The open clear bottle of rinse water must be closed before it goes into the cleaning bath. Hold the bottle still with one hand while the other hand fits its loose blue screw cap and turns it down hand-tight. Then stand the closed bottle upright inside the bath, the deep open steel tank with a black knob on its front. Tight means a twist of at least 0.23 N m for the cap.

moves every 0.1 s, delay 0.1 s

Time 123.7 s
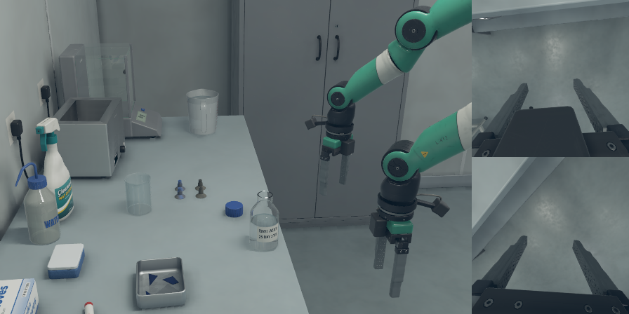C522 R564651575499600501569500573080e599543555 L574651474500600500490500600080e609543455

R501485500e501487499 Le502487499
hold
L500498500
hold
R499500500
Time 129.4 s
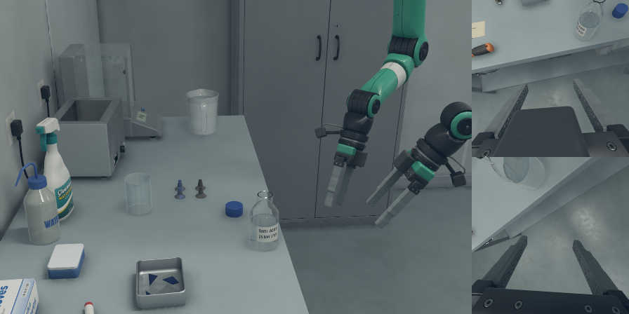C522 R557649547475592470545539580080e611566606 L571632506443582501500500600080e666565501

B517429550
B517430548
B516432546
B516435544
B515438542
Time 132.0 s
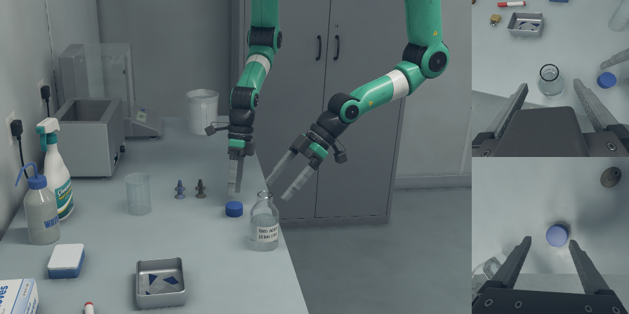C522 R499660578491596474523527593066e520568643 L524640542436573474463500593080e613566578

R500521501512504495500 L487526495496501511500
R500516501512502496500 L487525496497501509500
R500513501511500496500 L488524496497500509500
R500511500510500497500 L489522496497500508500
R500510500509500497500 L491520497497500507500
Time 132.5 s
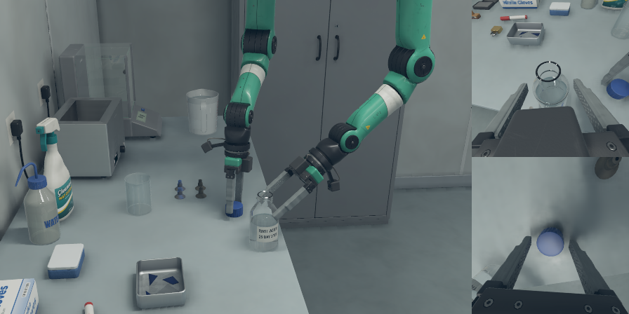C522 R500670579497599490530510595066e515568629 L518650540426560471463500593080e603568574

R500507500507500498500 L493516497498500505500
R500505500505500498500 L495511498499500503500
hold
L499503500
hold
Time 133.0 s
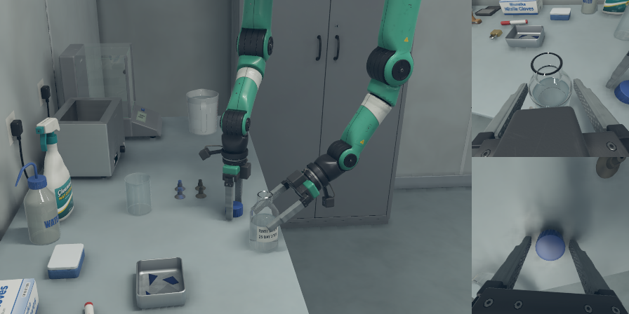C522 R500672579500600500530501595066e512567619 L515656539421553469463500593080e590569569

R500500501500500500460 L500501501500500500460
R500500500500500500460 L499500500500500500460
R500500500500500500460 L500500500500500500460
L500500500500500500460
R500500500 L500500500500500500490
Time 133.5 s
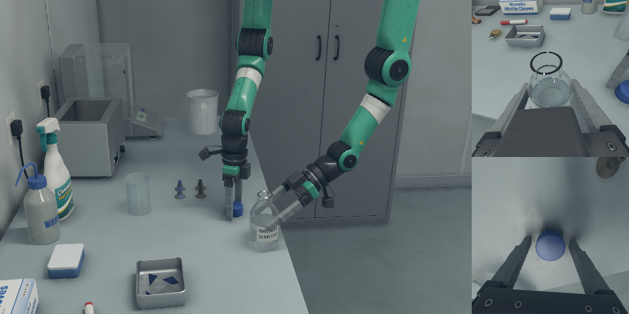C522 R500673579500600500530500595066e512567619 L515656539421553469463500593069e589568568

R500500500500500500460 L500500500500500500490
R500500501500500500490 L500500500500500500490
R500500501500500500490
R500500500500500500490
R500500500
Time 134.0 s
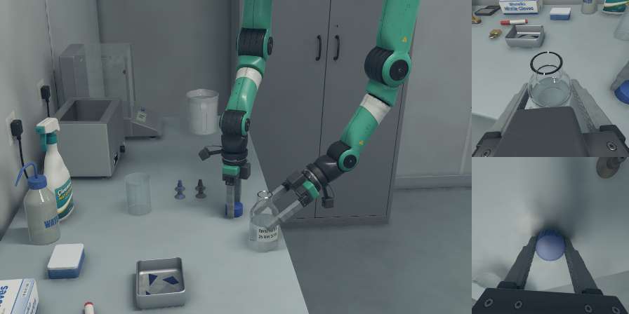C522 R500672579500600500530500595046e512567619 L515656539421553469463500593069e589569568

hold
hold
hold
hold
hold
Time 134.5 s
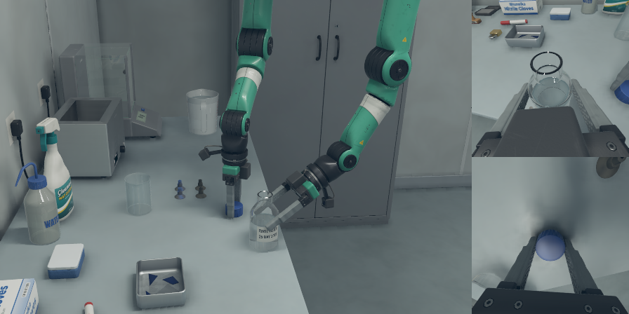C522 R500672579500600500530500595046e512567619 L515656539421553469463500593069e589568568

R503498499497492503500 L500495500
R507494497493483506500 L499490500499501500500
R513487495488471510500 L497482501497504501500
R515479493484464513500 L495477502493507502500
R515474492483462514500 L493475503489511503500
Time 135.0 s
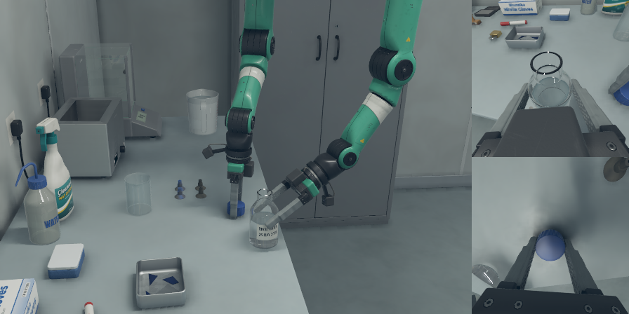C522 R501671578495600494516507599046e515568625 L515654539421554470464500593069e593569570

R513471492484464513500 L491477504486514503500
R510470492486468512500 L489481504484517502500
R508471492488472511500 L489485504483518501500
R507472492489476511500 L488489504482518500500
R506473492490478511500 L489492504482518499500
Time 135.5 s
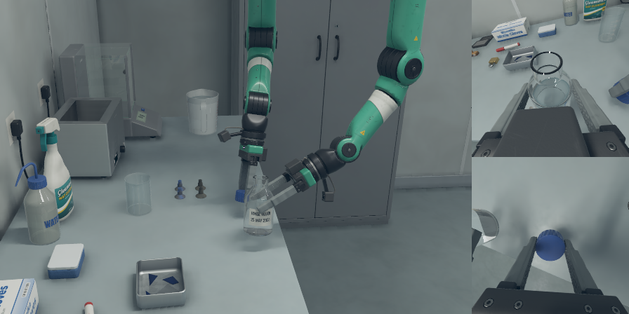C522 R506660575487594469467525591046e518568645 L511646541415547476482517597069e597569572

R505473492491479511500 L489494505482517499500
R505473491491480510500 L489495505482517498500
R504473490491480511500 L489496504482516497500
R504473490491480511500 L488497503482516496500
R504471488491479513500 L489498503482516496500
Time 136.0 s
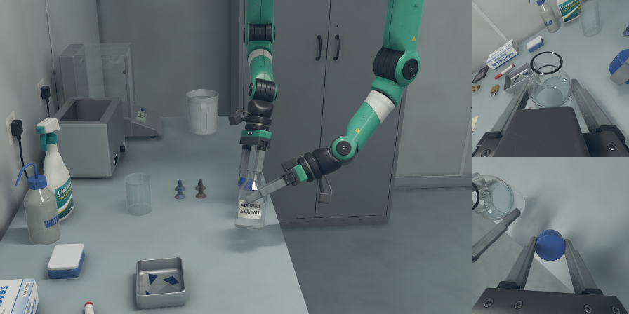C522 R509649572485587454438528573046e516566654 L507644543411544486506541591069e594569571

R503468485490477516500 L489499502482515496500
R502463478488473522500 L491499502485512496500
R500459472487470526500 L494500502489509497500
R499464471488472526500 L496499501493505498500
R497472473490477523500
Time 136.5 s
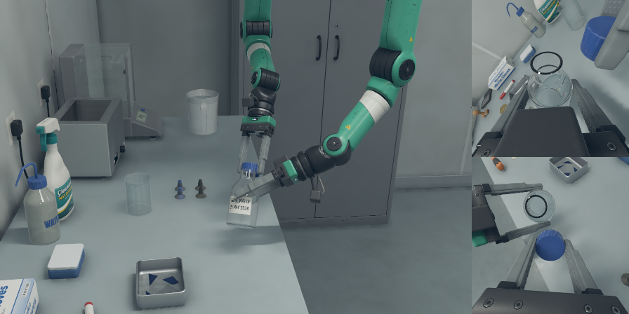C522 R510636565484575436412518544046e514564660 L503644544412547493525558577069e592569569

R497484482494486516500
R498492490
hold
hold
hold
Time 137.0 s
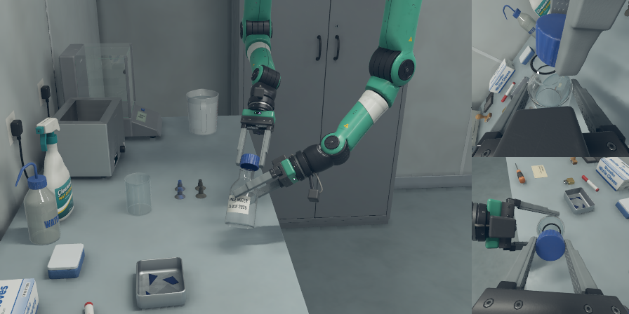C522 R509629558483566427403502524046e514564659 L502644544412548494527560575069e592569569

R497501494499499500500
R496502488
R495502487
R497502490
R498500493
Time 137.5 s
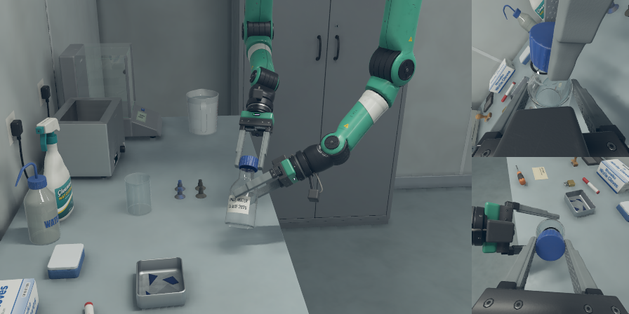C522 R508629555483565426403502523046e516565657 L502644544412548493527560575069e592569569

R498498494
R497498494503501499500
R498498494507500498500
R499499495511500497500
R500500496513499496500
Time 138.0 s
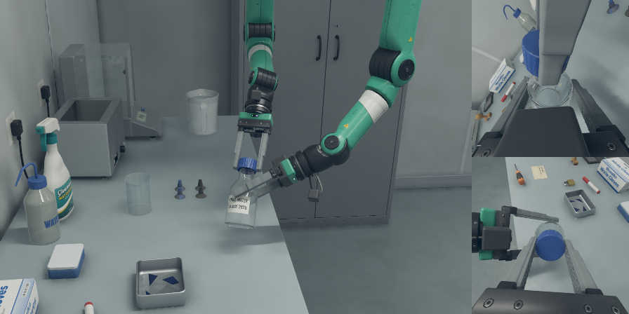C522 R507629553484568428403502524046e517566655 L502643544412548493527560575069e592569569

R500503497512499496500 L501500501
R500505497510499497500
hold
R500503499503500499500
hold
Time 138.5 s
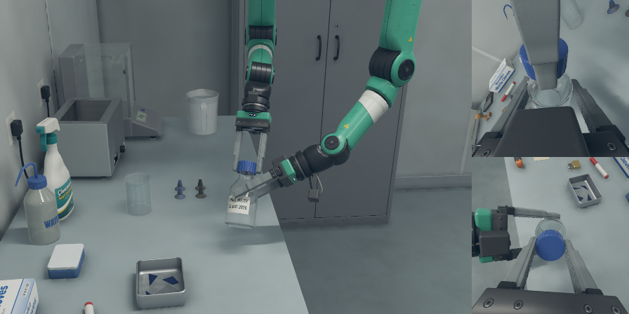C522 R507630552487579440403502523046e518567648 L502644544412548493527560575069e592569569

hold
R500500499
hold
R500501499
R499503498
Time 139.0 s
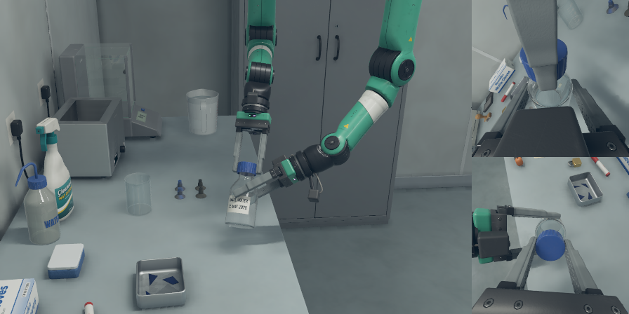C522 R507631552488579440403503523046e518567648 L503644544412548494527560575069e592569569

R499505497
R499505496
R499504497499510493500
R500502498496527480500
R500501499493543468500
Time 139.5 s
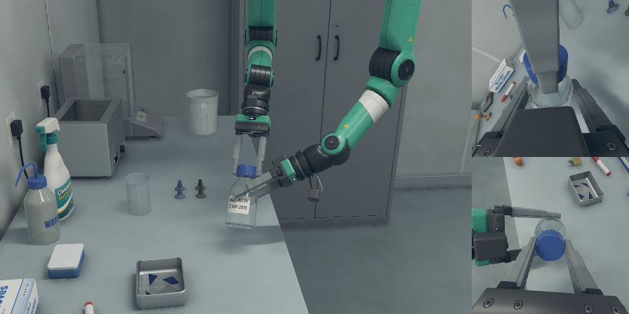C522 R507632551488579440403504525046e518568647 L503644544412548493527560575069e592569569

R500501499491553461500
R500501499490557458500
R500501499490558457500
R500501498490558456500
R500501498490559456500
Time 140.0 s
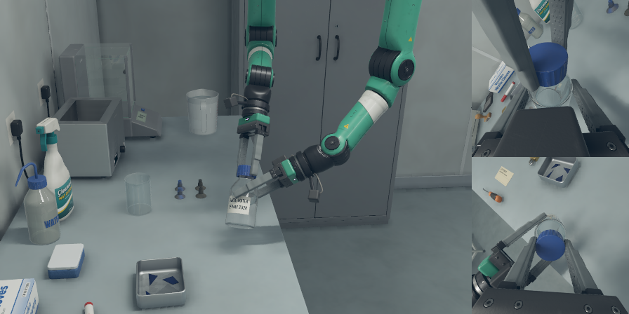C522 R507633551487579440451547573046e518568647 L503644544412548494527560575069e591569569

R500501498490559456500
R500501498490559456500
R500501498490559456500
R500501498490559456500
R500501498490559456500
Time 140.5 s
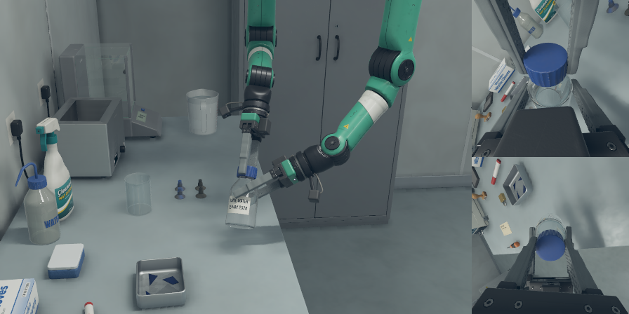C522 R507633551487579441547558567046e517568646 L503644544413548493527560575069e591569569

R500501498490559456500
R500500498490559456500
R500500498490559456500
R500500498489559456500
R500501498489559456500
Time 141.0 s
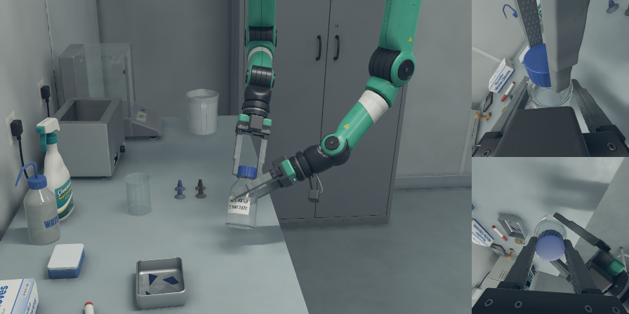C522 R507633551487580441599515498046e517568646 L503644544412548494527560575069e591569569

R500501498489559456500
R500501498490559456500
R500501498490559456500
R499500498490559456500
R499500498490559456500
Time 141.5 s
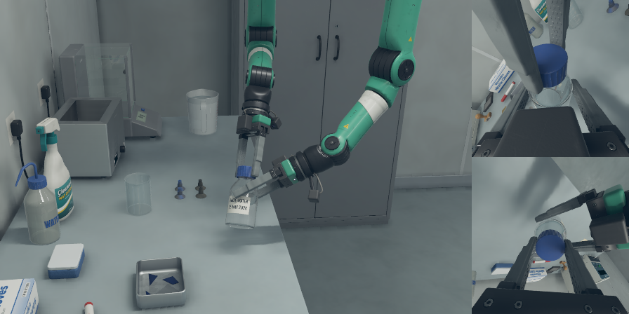C522 R507633551487580441559458431046e517568646 L503644544412548493527560575069e591569569

R499501498490559456500
R499501498490559456500
R499501498490559457500
R499501498490559457500
R499501498490559457500
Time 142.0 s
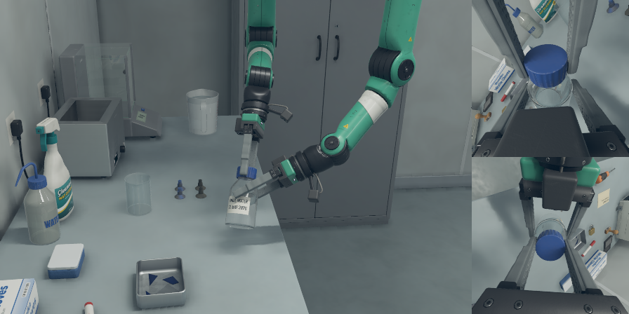C522 R507633551488580441464441428046e518568646 L502644544413548493527560575069e591569569

R499501498491553461500
R499501498492543469500
R499501499495529479511
R500501499497517488500
R500501499499505497500
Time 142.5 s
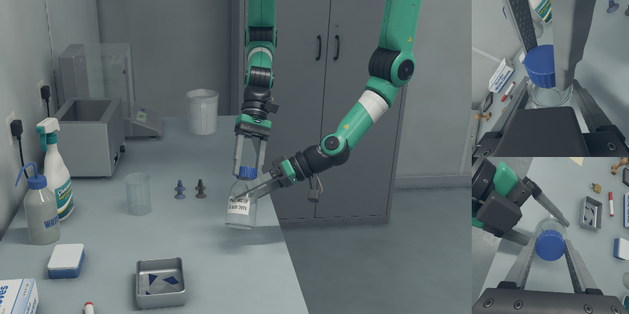C522 R507633551488580441408469478046e518568646 L502644544412548493527560575069e591569569

R500501499501494505500
R500500500503480515500
R500500500506467525500
R500499501507457532500
R500499501508452536500
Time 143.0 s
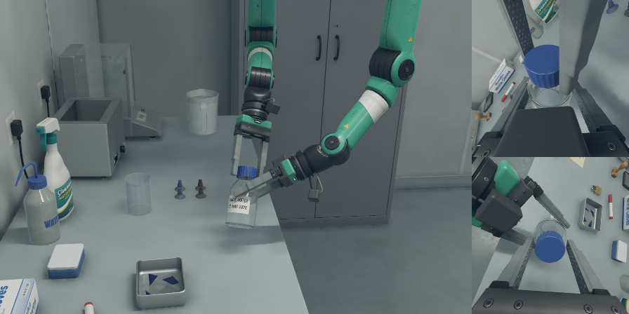C522 R507634550487579440414462467057e518568645 L503644544412548494527560575069e592569569

R500499501508450537500
R500500500509449538500
R500500500509449538500
R500500500509449538500
R500500500508449538500
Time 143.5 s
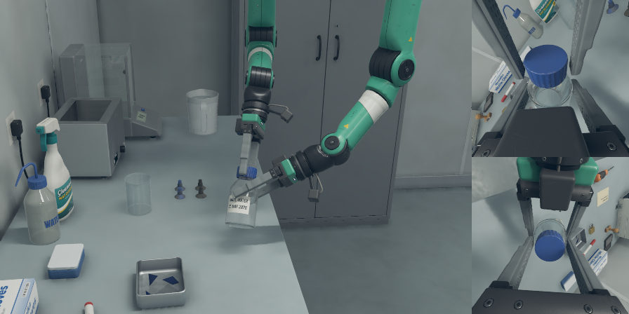C522 R507633550487580441480439423057e518568646 L503644544412548494527560575069e592569569

R500499500508449538500
R500499500508449538500
R500499500509449539500
R499500500507457532460
R499500500505472521460
